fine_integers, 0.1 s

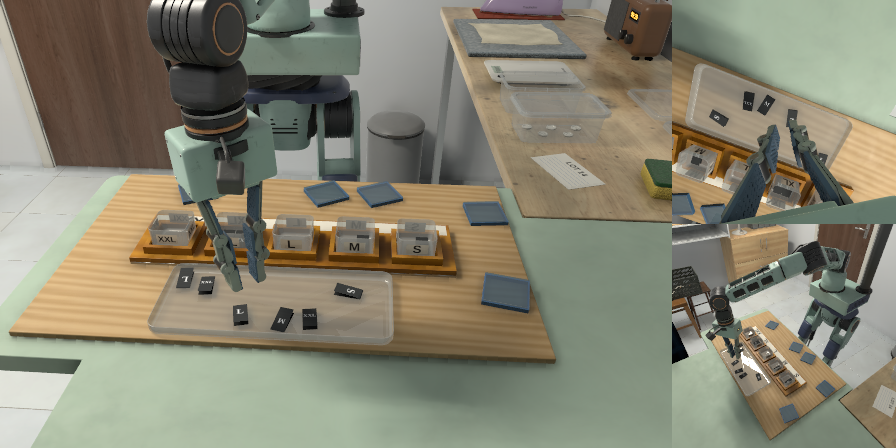R 665 10 84, 0 5 -100, 54 -84 -5, 18. Base. Camera 1174 122 492, -83 0 -56, 0 100 0
66541,985,8416,-29681,-8638,-169,1820,0,0,0

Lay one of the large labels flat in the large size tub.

67399,95,6564,-31008,-4091,-10,1820,-18,-17,0
